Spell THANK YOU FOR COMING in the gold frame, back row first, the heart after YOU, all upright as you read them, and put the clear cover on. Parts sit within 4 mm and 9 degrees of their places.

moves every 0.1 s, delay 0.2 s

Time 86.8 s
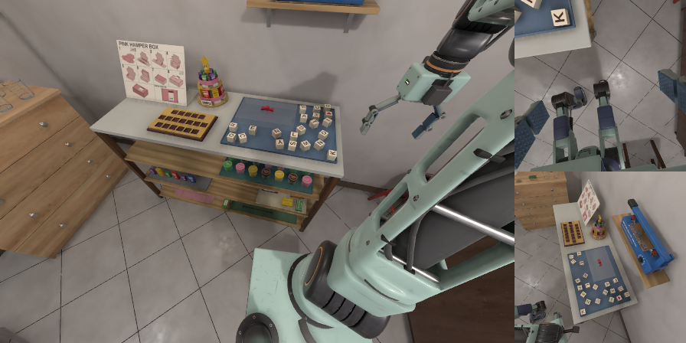C554 R598587348500600500599500487138e550501276

hold
B501501500
B503504499
B507509498
B511514496
B514518495
B517522495
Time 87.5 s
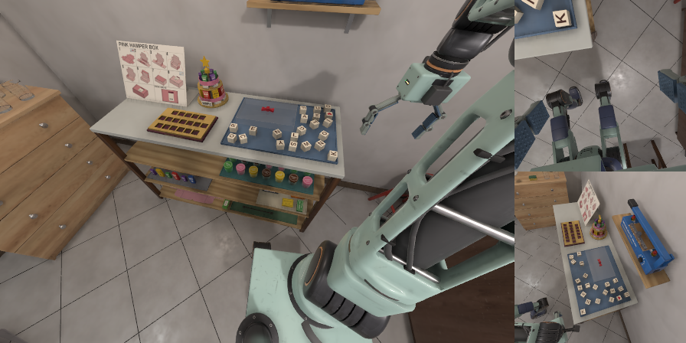C554 R598587348500600500599500487138e550501276

B519526494
B522529493
B524532492
B526534492
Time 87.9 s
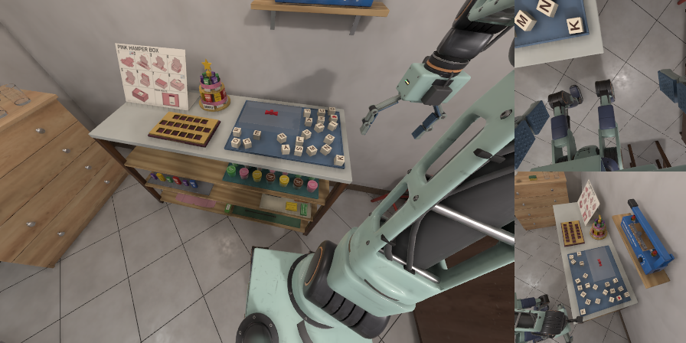C554 R598587348500600500599500487138e549501277

B527535492
B528536491
B529538491
B529538491
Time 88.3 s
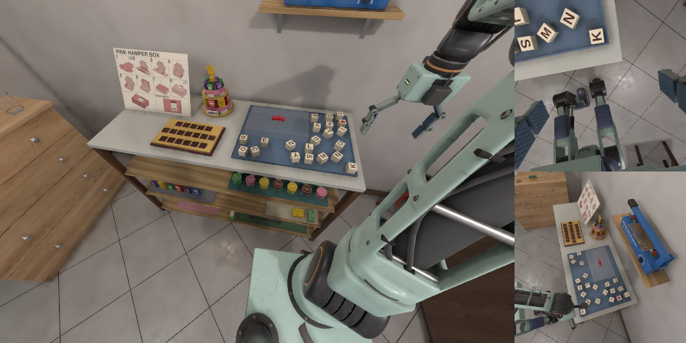C554 R598587348500600500599500487138e549501277

B529537491
B527535491
B526533492
B524532492
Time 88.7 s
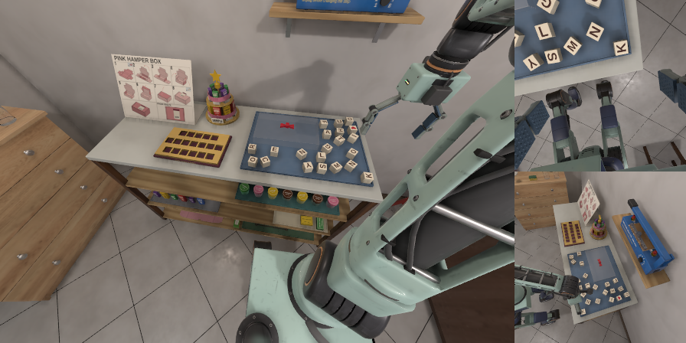C554 R598587348500600500599500487138e549501277

B522529493
B520526494
B518522495
B515519495
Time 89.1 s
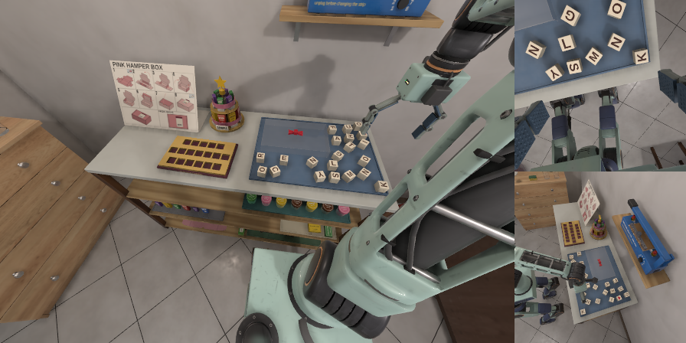C554 R598587348500600500599500487138e549501277

B511515496
B507510497
B504505499
hold
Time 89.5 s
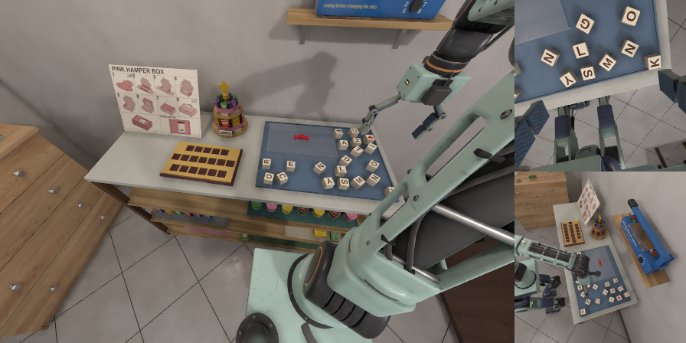C554 R598587348500600500599500487138e550501275

hold
hold
hold
hold
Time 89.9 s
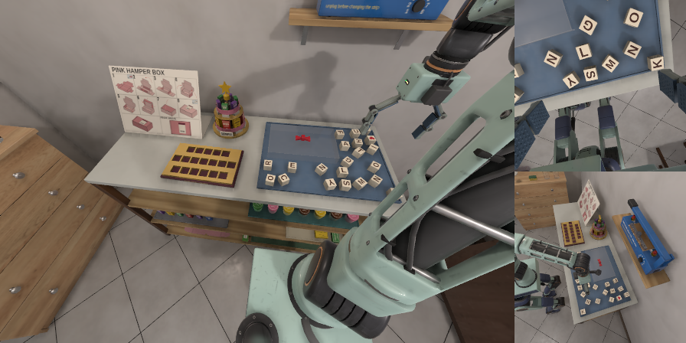C554 R598587348500600500599500487138e550501276

R501504502500499500460
R502510504500498500460
R505522510501494500460
R509532517502490500460
R513538524502486500460
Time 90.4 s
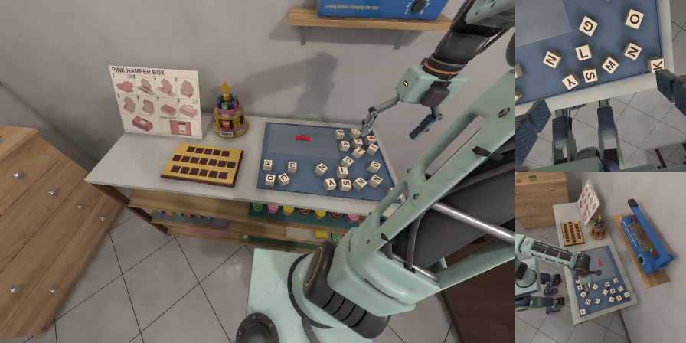C554 R598590350500600500600500490123e552502278

R516539528502484500460
R516539529503483500460
R516539530504483500471
R516539530503483500500
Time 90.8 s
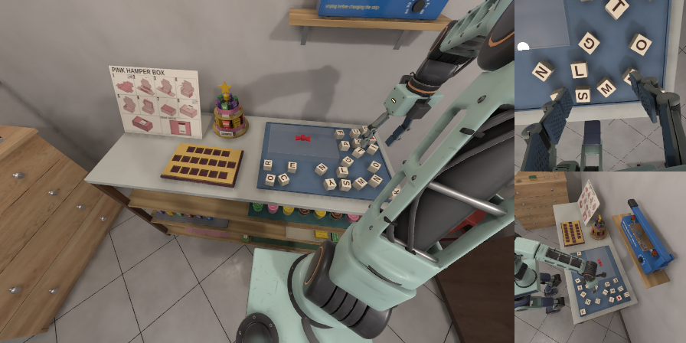C554 R604606360499600503599501512066e561508290

R516539530503482500500
R516537531503482500500
R516532529503483500500
R513521525503486501500
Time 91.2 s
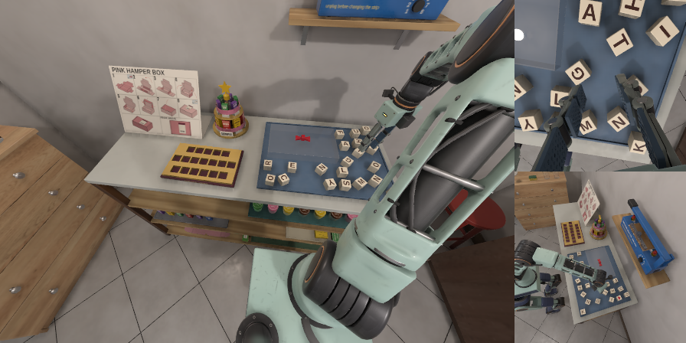C554 R611623373497600506593501538044e572520303

R511511521503488501500
R508507514502492500500
R503507506
R500504502501499499500
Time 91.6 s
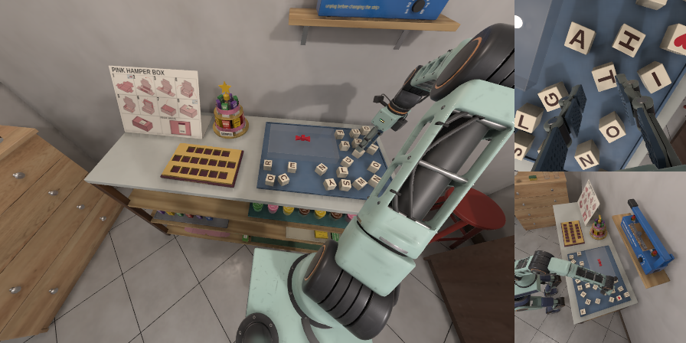C554 R616632383494600508583501555044e579529309

R500501501
hold
hold
R500505500
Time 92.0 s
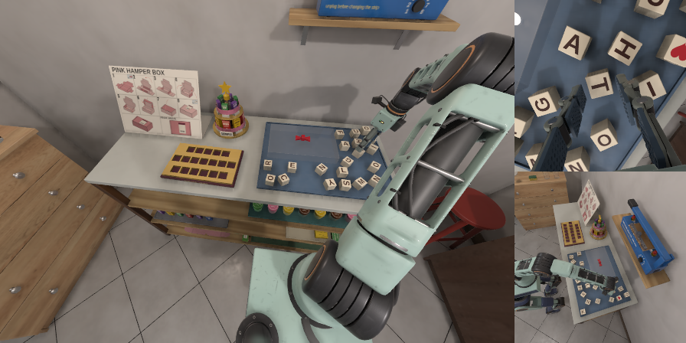C554 R617633384494599508582500557044e579529309

R499510501
R499514501
R500514500
R500512500
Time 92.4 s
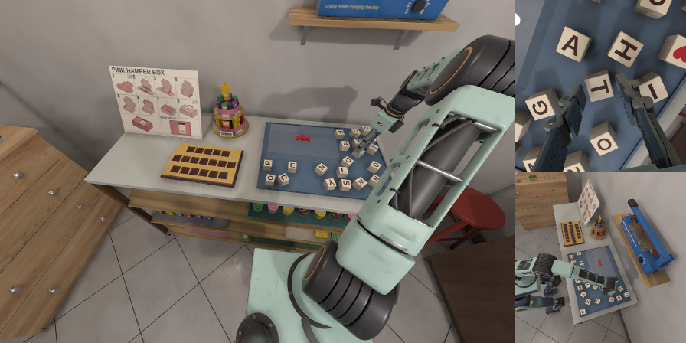C554 R616637385494599508582500557044e579530310

R500509500
R500505500
R500503500500500500484
R500501500
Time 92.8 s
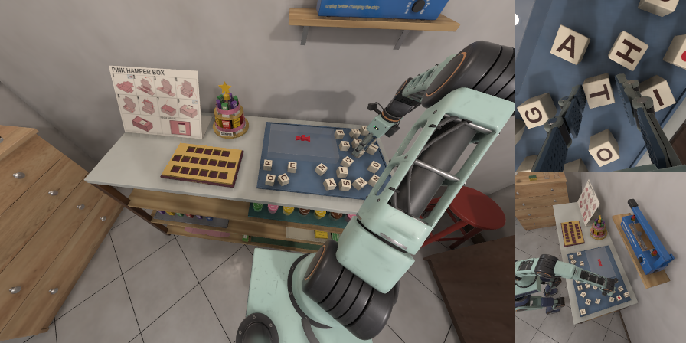C554 R616641385494599508582500557044e580532311

hold
hold
R500499500
R500495500500500500494
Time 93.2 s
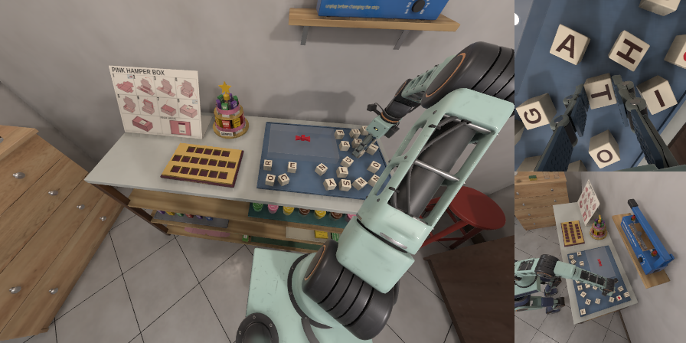C554 R616641385494599508582500557033e580532311

R500488500
R499476500
R496466500500499500500
R485463501500498500500
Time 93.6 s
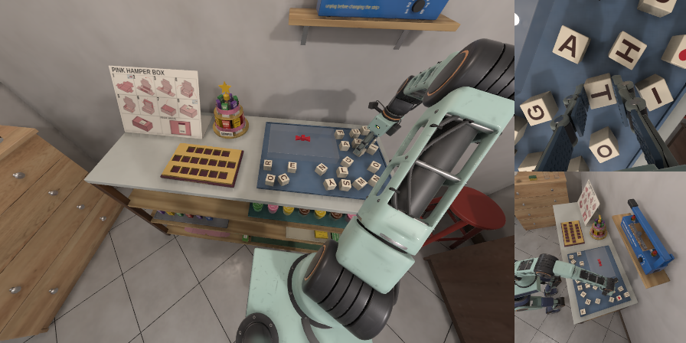C554 R616636384494599509582500557033e579530310

R472468501500497501500
R458480501499495500500
R449491501499493500500
R442498502500493500500
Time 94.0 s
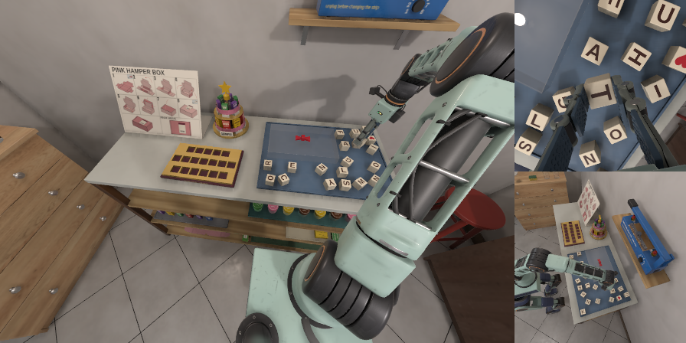C554 R605623385494599509579500561033e572522306

R440500503500493501500
R440500502500493501500
R440500502500492501500
R441500502500492500500
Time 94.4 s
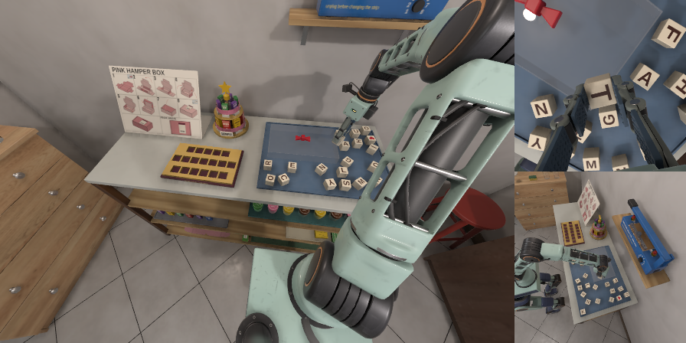C554 R579622386493599508572500569033e561516303

R441500502499493500500
R441500502499493501500
R441500503500493501500
R440500503500493501500
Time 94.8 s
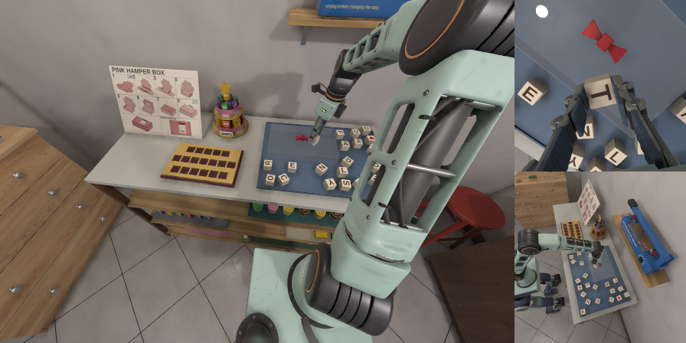C554 R554622386492600506564500577033e553513303

R440500502500493500500
R442500502500493500500
R442500502500493501500
R440500502500492501500
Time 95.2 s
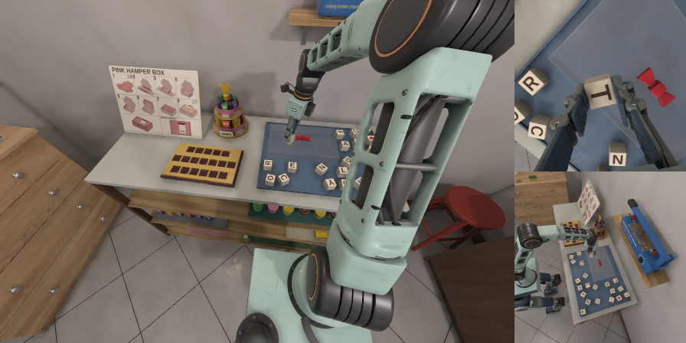C554 R528622387492600505556500583033e544514305

R441500502501493501500
R440499502501493501500
R441500502500493500500
R441500503500492500500
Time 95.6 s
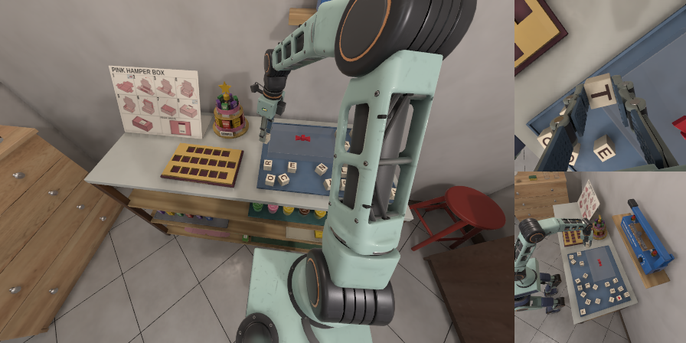C554 R502622388491599505546500589033e535516309

R440500503500493501500
R441500502501493501500
R441500502501493500500
R441500502500493500500
